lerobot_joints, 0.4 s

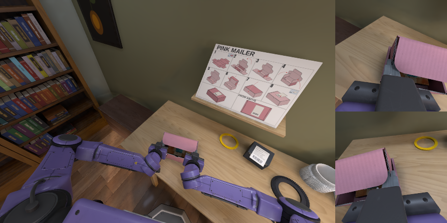R joints 39 33 94 119 -160 -112 130, 457 -69 126, 83 -11 -54, -15 -99 -3, 2. L joints 60 49 75 126 -165 -88 128, 473 124 126, 84 -5 -53, -4 -100 4, 2. Torso joints 810. Base. Camera 130 17 768, 68 16 -71, 22 -98 0
{"right_j1.pos": 38.6, "right_j2.pos": 32.7, "right_j3.pos": 94.2, "right_j4.pos": 119.2, "right_j5.pos": -160.0, "right_j6.pos": -111.9, "right_j7.pos": 130.4, "right_grip.pos": 2, "left_j1.pos": 59.6, "left_j2.pos": 49.4, "left_j3.pos": 75.2, "left_j4.pos": 125.7, "left_j5.pos": -164.5, "left_j6.pos": -88.1, "left_j7.pos": 128.5, "left_grip.pos": 2, "t1.pos": 809.9, "forward.pos": 0.0, "left.pos": 0.0, "turn_left.pos": 0.0}

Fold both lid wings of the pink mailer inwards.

{"right_j1.pos": 39.1, "right_j2.pos": 32.9, "right_j3.pos": 93.3, "right_j4.pos": 119.1, "right_j5.pos": -160.6, "right_j6.pos": -111.2, "right_j7.pos": 130.3, "right_grip.pos": 0, "left_j1.pos": 65.0, "left_j2.pos": 49.2, "left_j3.pos": 69.6, "left_j4.pos": 125.7, "left_j5.pos": -163.6, "left_j6.pos": -87.8, "left_j7.pos": 131.1, "left_grip.pos": 0, "t1.pos": 809.8, "forward.pos": -0.1, "left.pos": 0.0, "turn_left.pos": 0.0}
